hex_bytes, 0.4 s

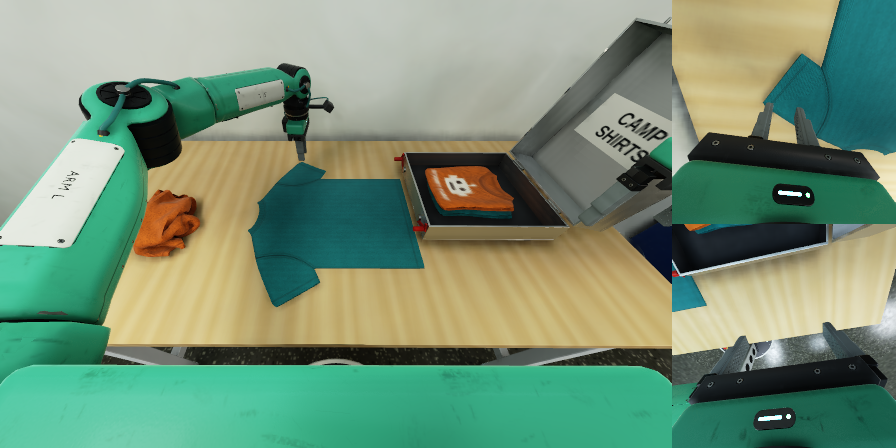R 451 258 228, 0 100 0, 100 0 0, 110. L -111 417 649, 0 100 0, -6 0 -100, 32. Base. Head 0 50. Camera 481, 0 77 64, 100 0 0

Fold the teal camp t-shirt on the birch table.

8008008008008008000007B07B8875801801736B4F800800800800800
